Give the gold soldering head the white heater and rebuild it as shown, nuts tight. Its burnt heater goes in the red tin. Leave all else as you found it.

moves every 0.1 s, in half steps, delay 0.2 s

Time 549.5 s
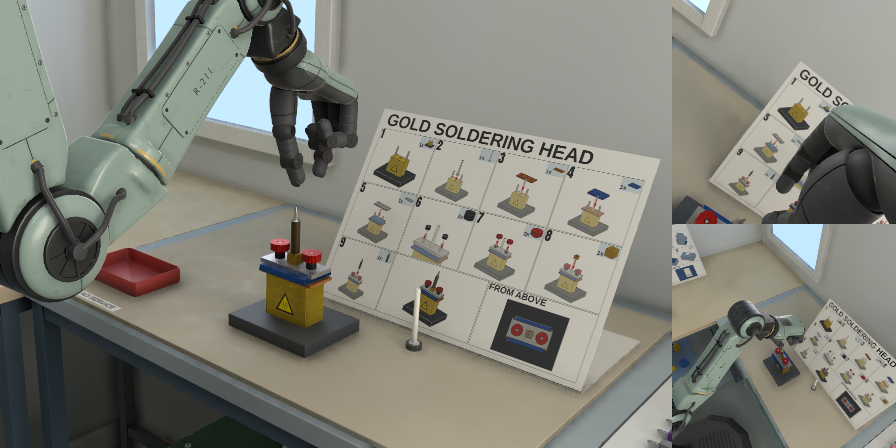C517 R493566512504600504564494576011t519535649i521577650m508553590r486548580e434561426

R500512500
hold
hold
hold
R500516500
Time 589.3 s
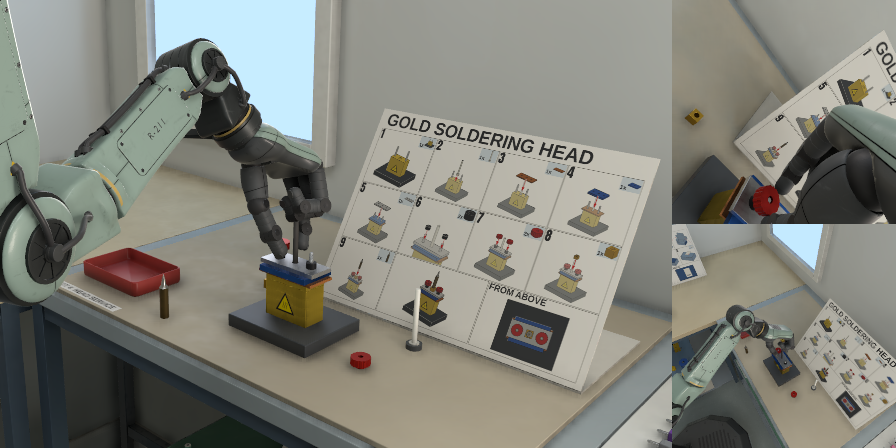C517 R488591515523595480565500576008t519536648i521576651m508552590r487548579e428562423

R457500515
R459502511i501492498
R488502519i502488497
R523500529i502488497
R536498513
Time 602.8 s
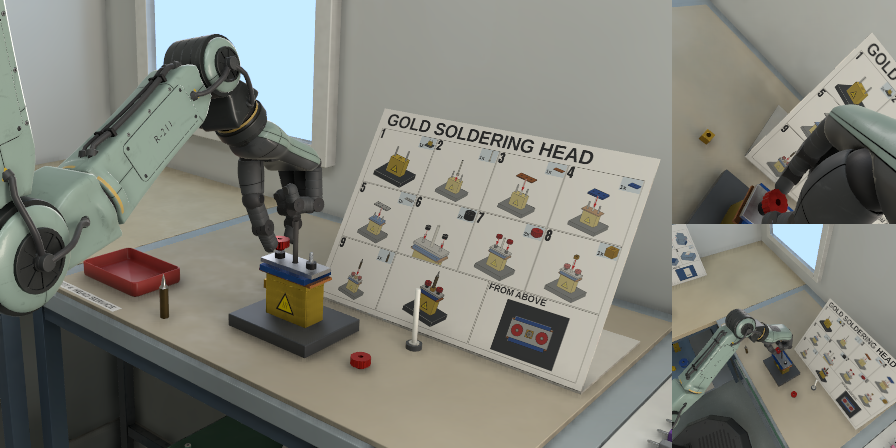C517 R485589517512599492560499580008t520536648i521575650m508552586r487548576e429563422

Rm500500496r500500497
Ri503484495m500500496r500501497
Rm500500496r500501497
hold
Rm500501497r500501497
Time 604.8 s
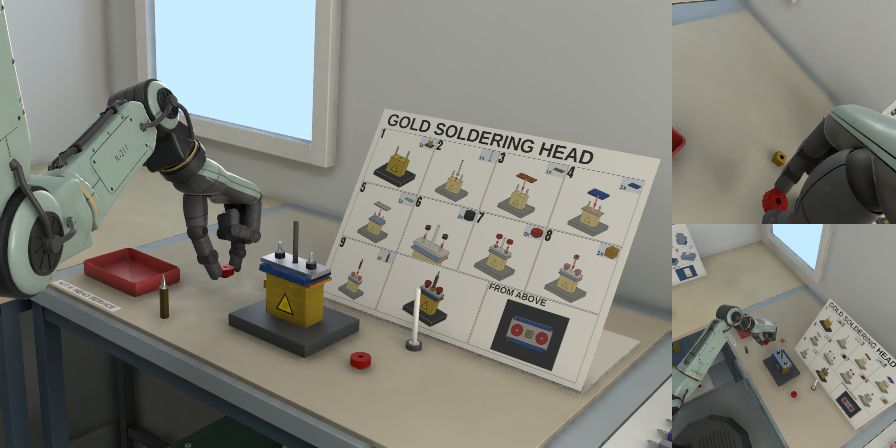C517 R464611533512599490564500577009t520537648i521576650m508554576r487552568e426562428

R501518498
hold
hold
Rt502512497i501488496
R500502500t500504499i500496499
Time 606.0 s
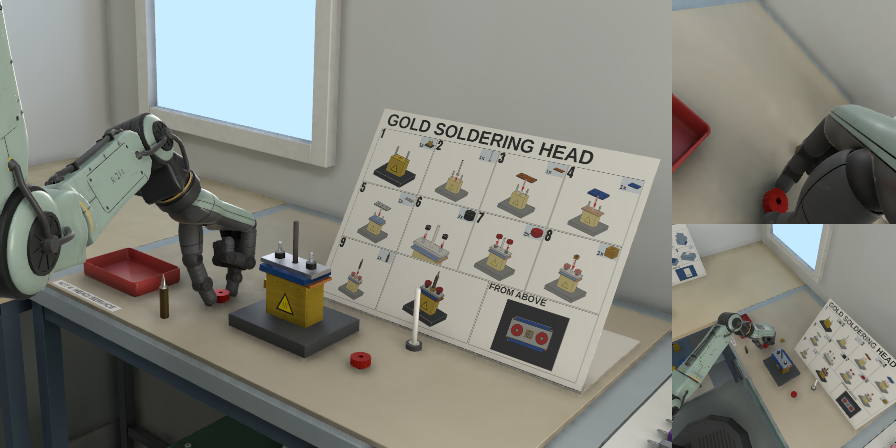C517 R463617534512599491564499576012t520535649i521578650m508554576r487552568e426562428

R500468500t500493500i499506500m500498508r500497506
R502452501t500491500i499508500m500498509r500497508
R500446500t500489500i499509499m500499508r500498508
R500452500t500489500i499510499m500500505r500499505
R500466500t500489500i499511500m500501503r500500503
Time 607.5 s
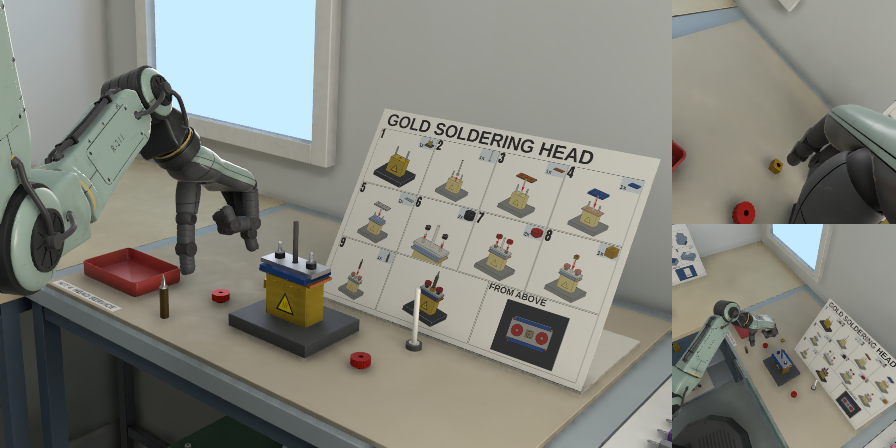C517 R463602534512599491564499576074t519493649i521619650m507552595r487548579e426562429

Rt500497499i503502499m501558526
Ri503504499m501539506
Rm501516500
hold
hold
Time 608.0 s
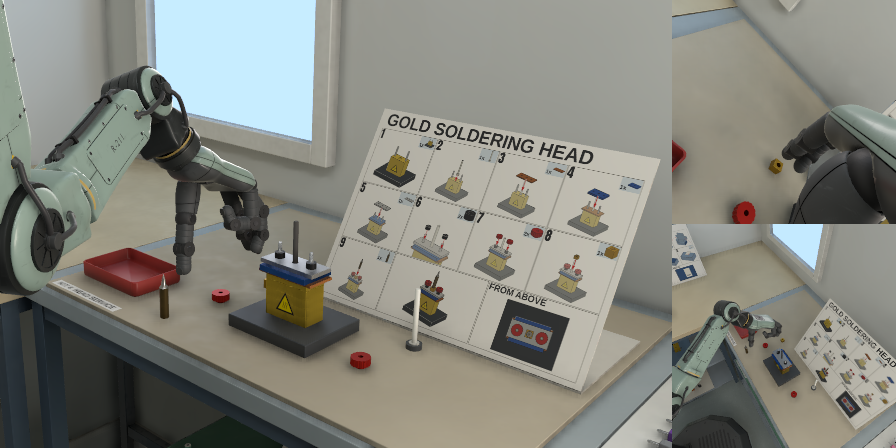C517 R463602534512599491564499576115t519487647i529622650m508622650r487548579e426562429

Rm500501500
R500494500t500507501i500498501m500498500
R503474499t500510501i500494501m500494500
R509452495502500501500t500512501i500491501m500491500
R520432484501500503500t500511500i500491500m500490500
R532420475502500505500t500511500i500491499m500490500
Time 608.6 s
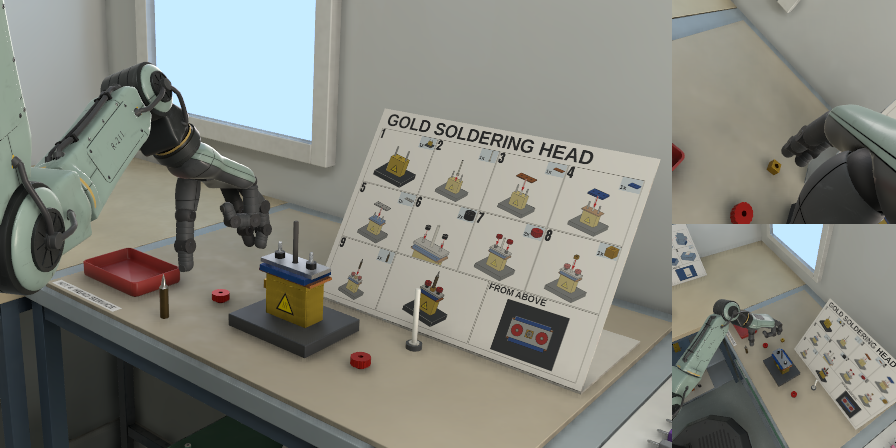C517 R464598533512599492564499576106t519496649i530620650m508621650r487548579e427561430

R544418467504500506500t500511500i500491499m500489500
R554424460504500506500i500490500m500489500
R562434455503500508500t500506500i501494500m500489500
R568444452503500508500i500495500m500495500
R567462450503500508500i500495500m500496500
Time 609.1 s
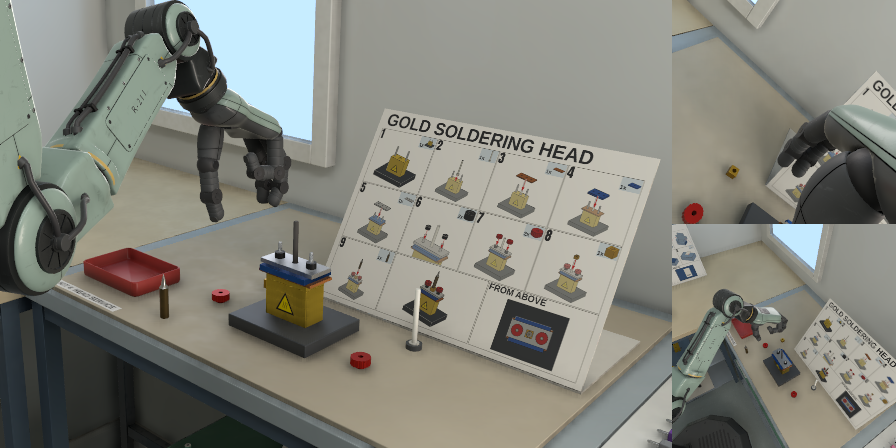C517 R475578525507600496564499577073t519511649i530604650m508604650r487548579e431561430

R561484454504500506500t500502500i500498500
R547510466502502505500t500499500m500499500
R531532478503502503500t500501500i500499500m500499500
R514552488t500499500
R504560495t500501500
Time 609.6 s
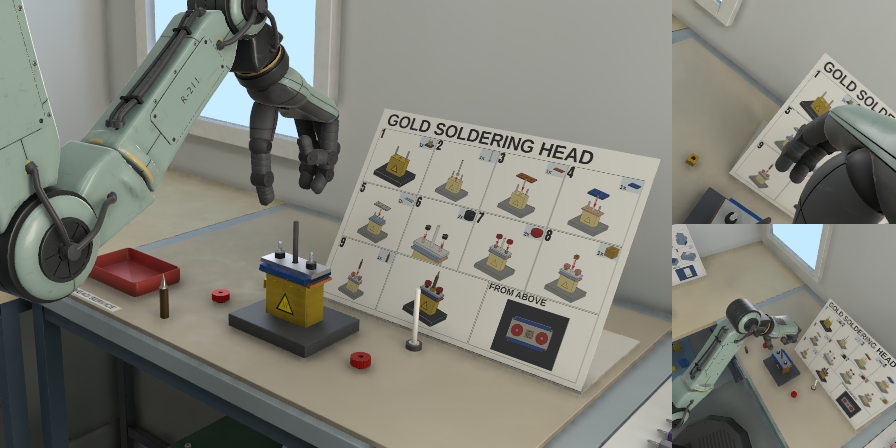C517 R490573513500600500565500576066t519514649i531600650m508599650r487548579e434562426

R500548500
R500530500
R500514500
hold
hold
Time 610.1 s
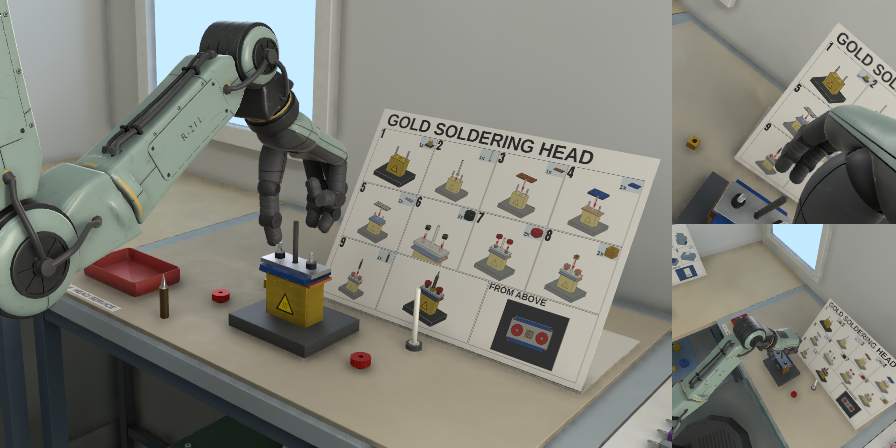C517 R491585512500600500565500576065t519514649i531599650m508598650r487548579e431562421

R500514500
R500532500
R500544500
R500548500500498500500t500501500i500498500m500498500
R500540500t500505500i500495500m500495500
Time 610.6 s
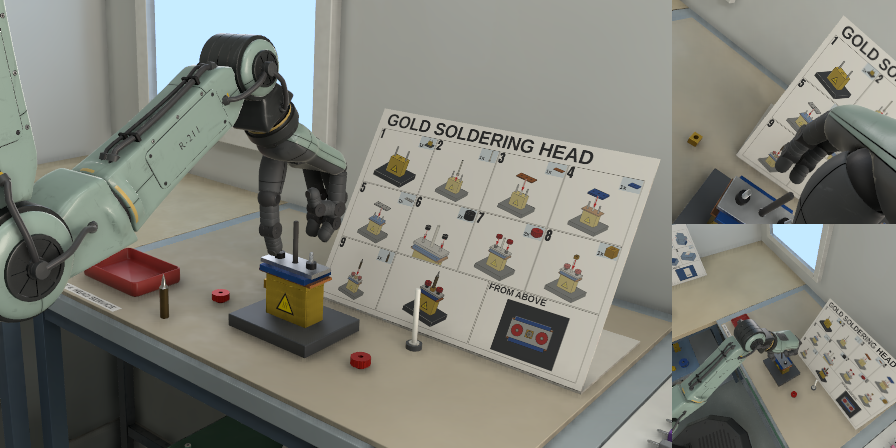C517 R491590512500600500565500576065t519514649i531599650m508598650r487548579e429563419

R500528500m500495500
R498514499t500504500i500495500m500495500
Rt500504500i500495500m500495500
Rt500504500i500495500m500495500
Rt500499500i500495500m500499500
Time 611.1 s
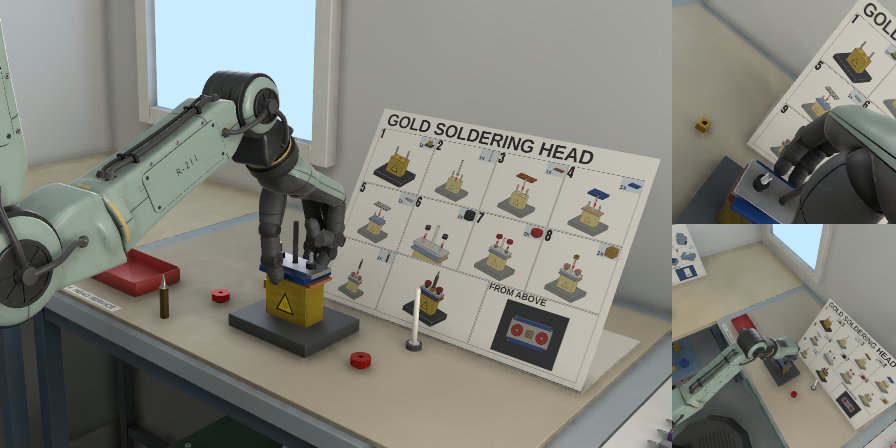C517 R491598512500600500564500577054t520519649i530593650m508592650r487548579e428563418

Rt500504500i500498500m500498499
Rt501513498i500495499m500494498r500500497
R501496498t501522496i499492498m500490497r500500496
R500480500t502522495i499491498
R502460501t501523496i499488498m499488497r500500497
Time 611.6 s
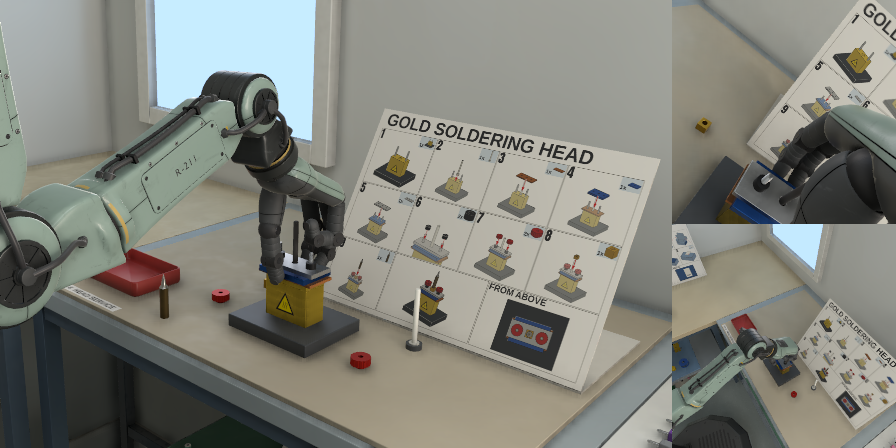C517 R491598512500600500564500577050t520521649i531590650m508590650r487548578e428563417

R502438501t501522496r500500497
R500422500r500500497
R500424500r500501497
R500436500i499489498r500501497
R504452495
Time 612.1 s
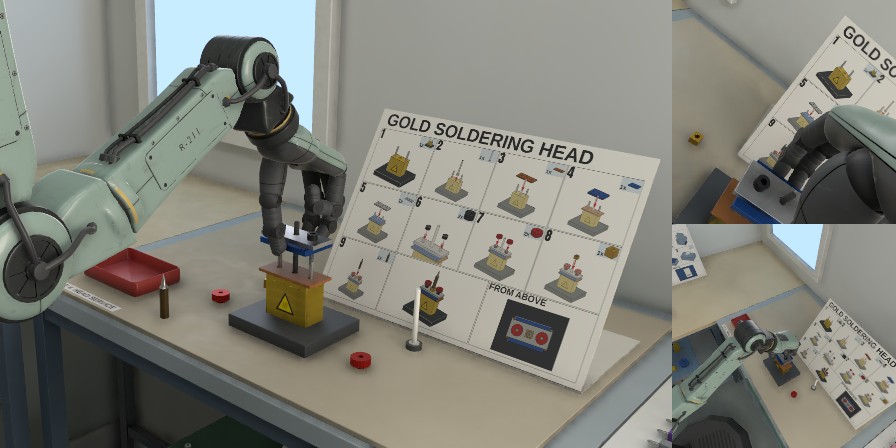C517 R491583512500600501564499577048t519522649i531589650m508589650r487548573e431562422

R511468489r500501497
R524486473
R539500460
R546520448r500502499
R549536445
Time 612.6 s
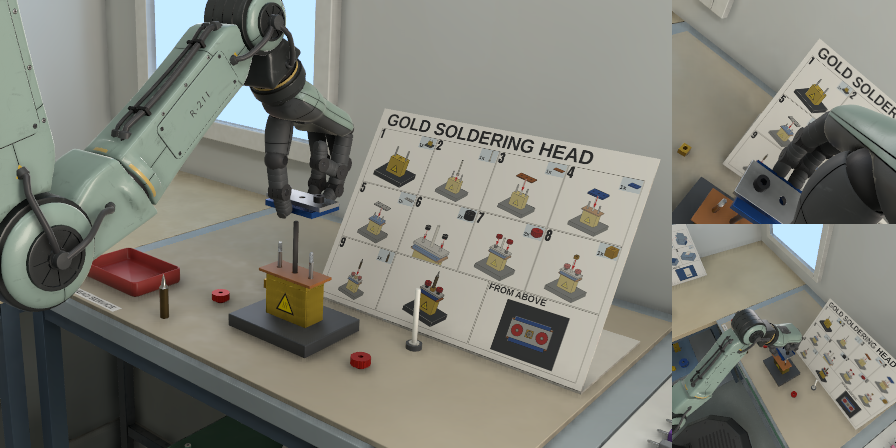C517 R495575508500600500564500577048t519522649i531589650m508589650r487550568e434562423

R548548447
R544556451
R537568459
R530572465
R522578473
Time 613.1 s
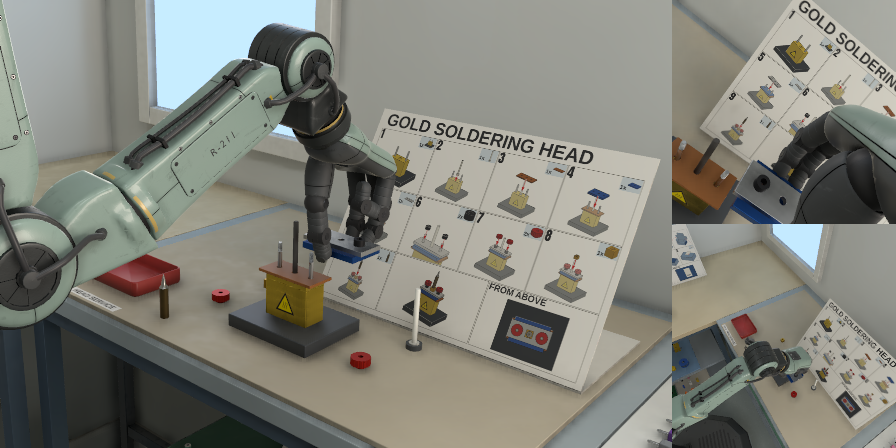C517 R507587494499600500564500577048t519522649i531589650m508589650r487552567e431563416

R517580479
R510576487
R505566493
R501550498
R500532500
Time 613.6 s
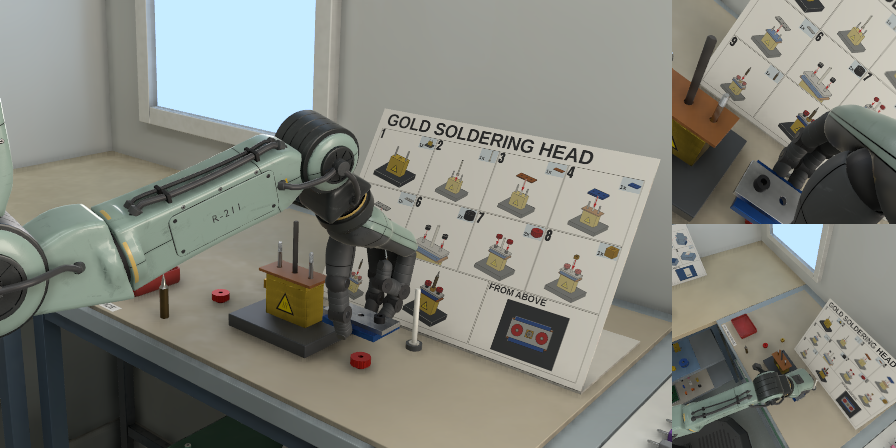C517 R513609488499600500564500577048t519522649i531589650m508589650r487552567e427563413

R500516500
hold
hold
hold
R500500500t501517497i499492499m500491498
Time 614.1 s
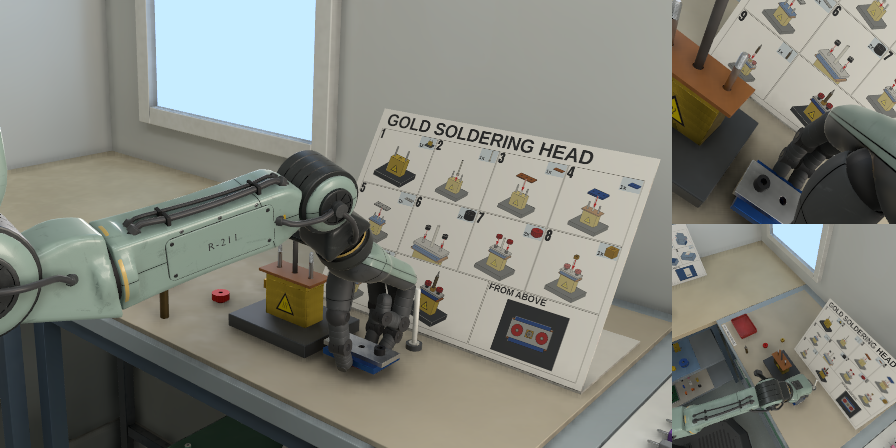C517 R513615487500600500564500577048t519522649i531589650m508589650r487552567e427563412

R500502500t500506499i500497499m500497499
Rt500499500i500501500m500501500
hold
Ri500501500m500501500
Rt500499500i500501500m500501500
R498498499t500497500i500503500m500503500
R500492500t500494500i500506500m500506500r500498503
R500476500i500506500m500506500r500497507
R499458502t500497500r500497508
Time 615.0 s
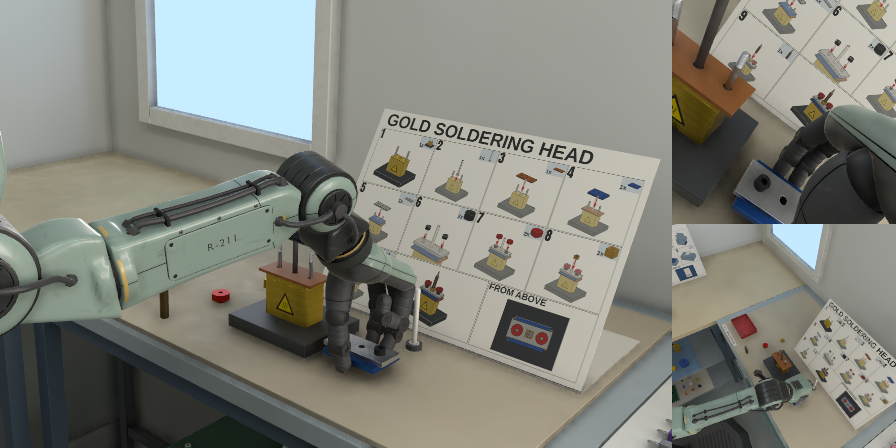C517 R513615487500600500564500577056t519518649i531593650m508593650r487552568e426563412

R498436504r500499507
R495418507t500504500i500498500m500498500r500500506
R485410515t500502500i500499500m500499500r500500504
R475412529t501507500i500497500m500497500r500500501
R465420542t500501500i500499500m500499500r500500501
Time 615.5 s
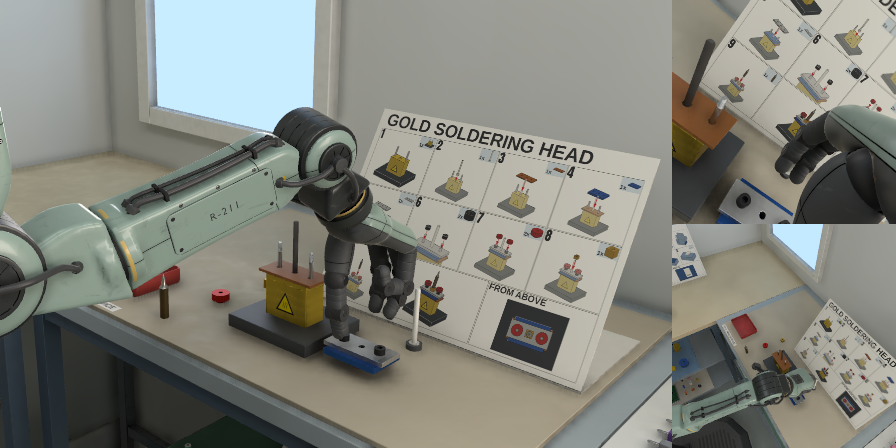C517 R512599488501600500564499577062t519515649i531597650m508597650r487549579e428563414

R458426549t500502500i500499500m500499500
R451434555t500509499i500495500m500495499r500500498
R447444560t500501500i500499500m500498500r500499500
R449460559t500503500i500498500m500498500r500499500
R454478552t500496500i500501500m500501500r500500501
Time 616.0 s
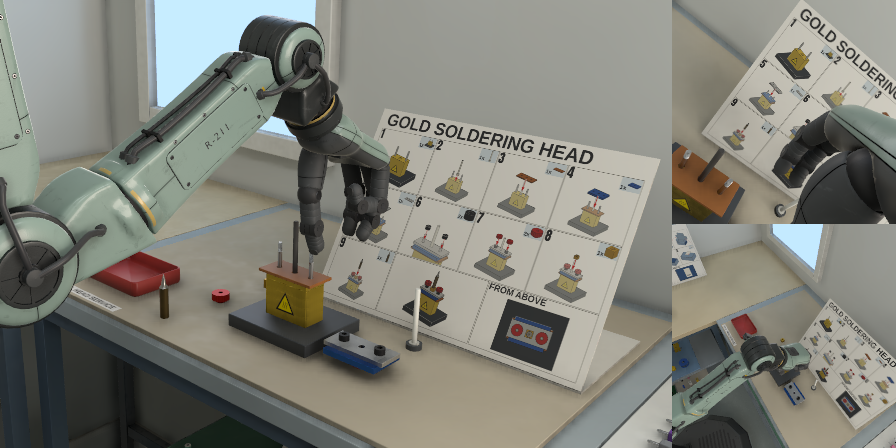C517 R501578501501600500564499577051t520523648i531593650m508593649r487549579e433562421

R465502537t500497500
R479522524
R492542510
R497552501
R500548500
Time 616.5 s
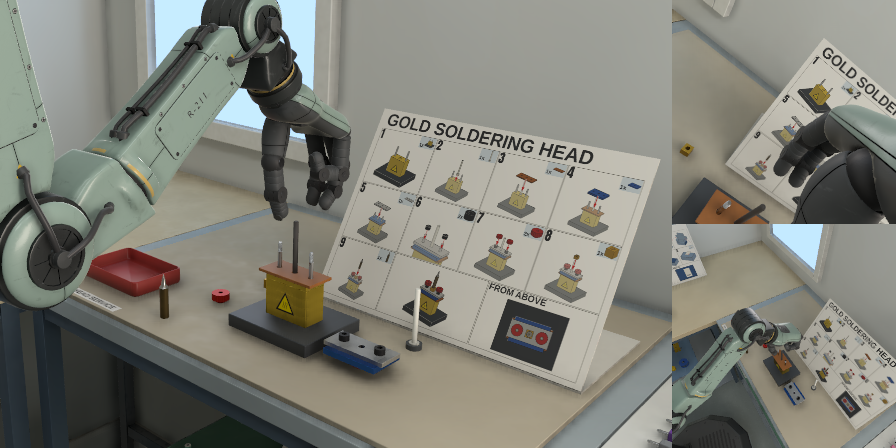C517 R491578512500600500564500577055t519519649i531593650m508593649r487548580e433562424

R500534500
R500516500
hold
hold
R500514500
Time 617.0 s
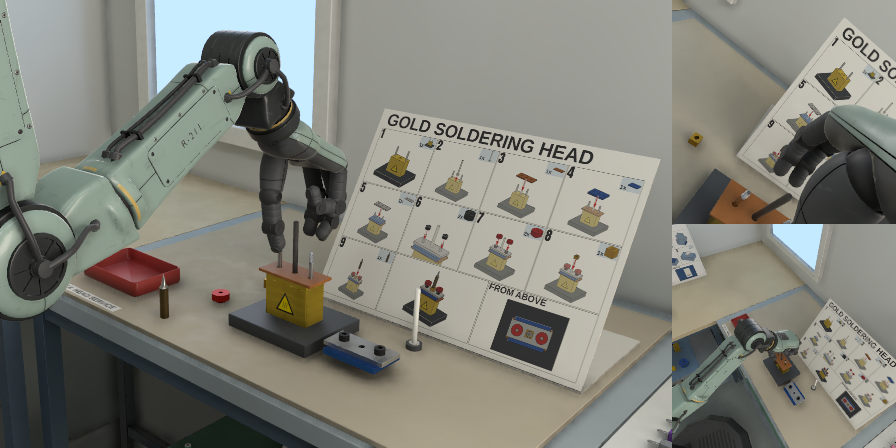C517 R491587512500600500564500577055t519519649i531593650m508593649r487548580e430563421

R500532500
R498544499
R498548499t500502500i500498500m500499500
R500540500t500505500i500495500m500496500
R500528500
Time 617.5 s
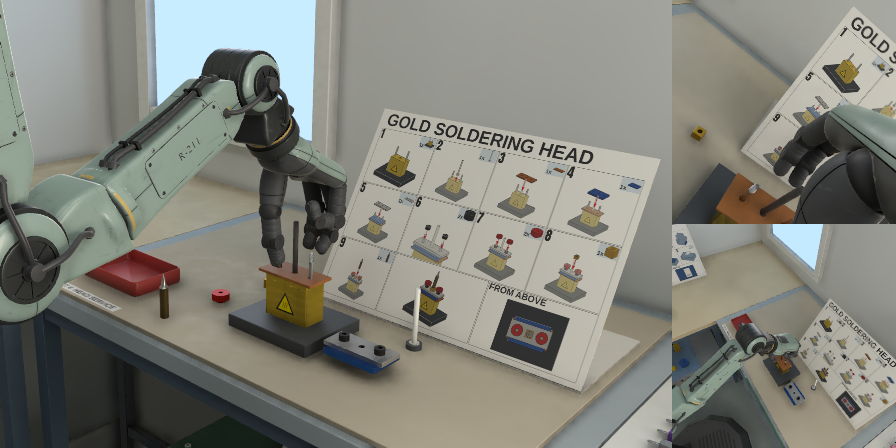C517 R491594512500600500564500577055t519519649i531593650m508593649r487548580e429563418

R501514498t500504500i500495500m500496500
Rt500504500i500495500m500496500
R500500500i500495500m500496500
Rt500499500i500495500m500496500
Ri500501500m500496500
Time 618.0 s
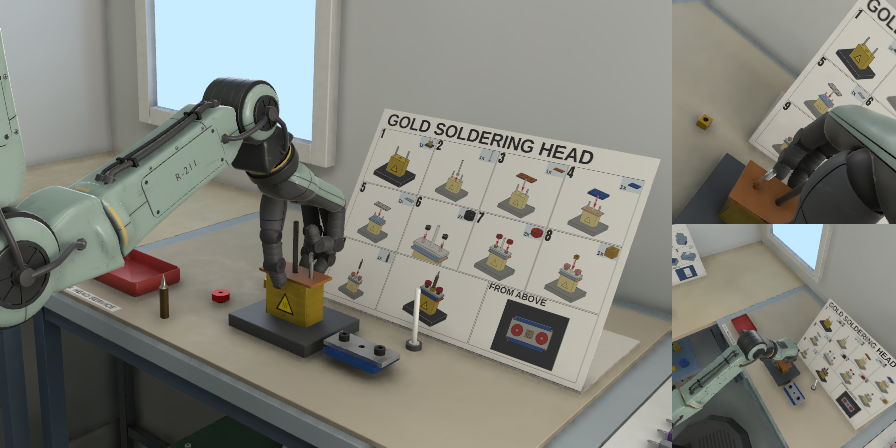C517 R491600512500600500564500577043t520525649i531586650m508587649r487548580e428563417

Rt500505500i500498500m500499500
R500496500t501514498i499495499m500498499r500500497
R500478500t501520496i499491498m500494498r500500496
R500454500t501519495i499490497m500492497
R500426500t501520495i499488497m500490497r500500497
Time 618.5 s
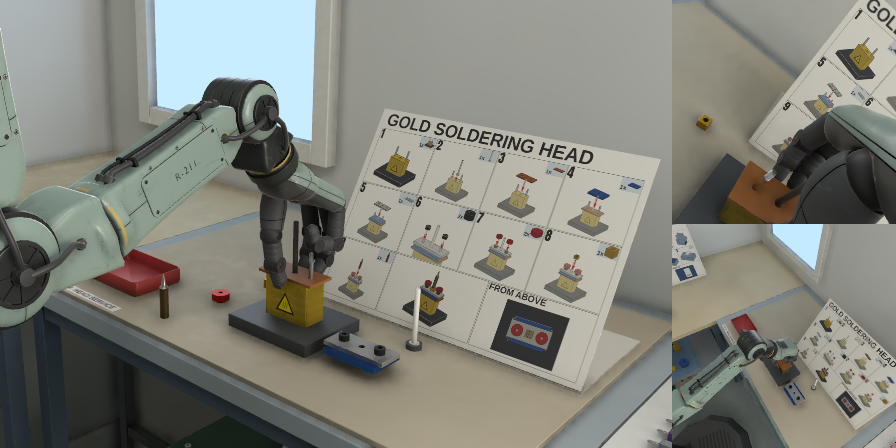C517 R491599512500600500564500577040t520526649i531585650m508586650r487548578e428563418

R499408502r500500497
R499406502t502519496i499489498r500500497
R497418503r500501497
R487444510r500501497
R475472518
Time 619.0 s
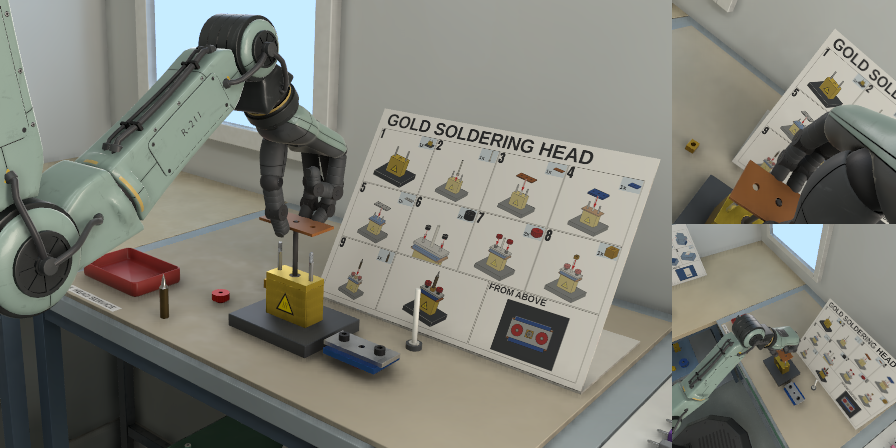C517 R491577512500600501564499577039t519527648i531584650m508585649r487548573e433562425

R461504531r500501497
R448532541
R443554543
R441568542r500502499
R444578541
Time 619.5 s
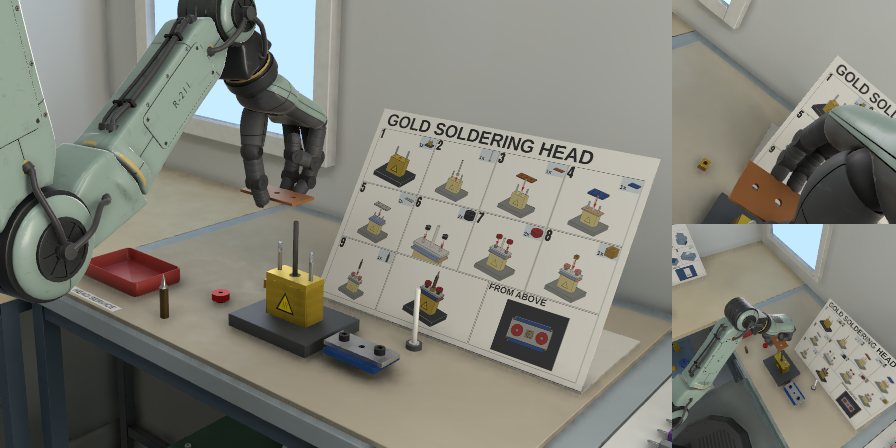C517 R481577520500600500564500577039t519527648i531584650m509585649r487550569e431562427

R450584537
R456588533
R460590529
R469588522
R480580516
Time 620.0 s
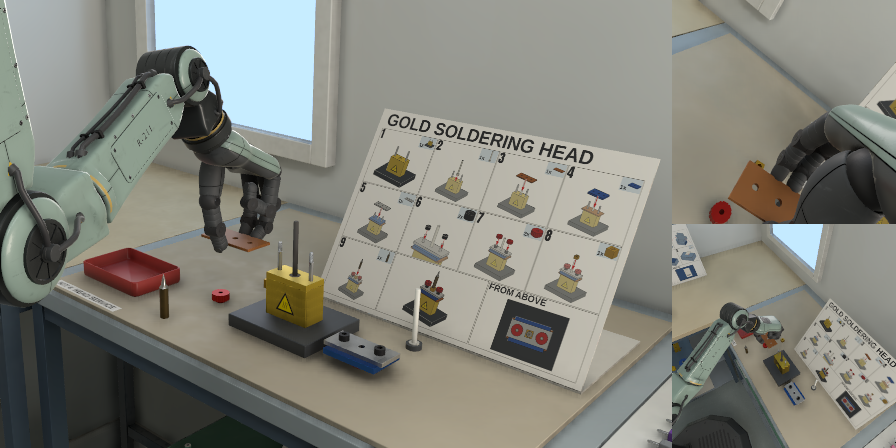C517 R467599531500600499564501577039t519527648i531584650m509585649r487552568e427562425

R491558507
R497536501
R501518498
hold
hold
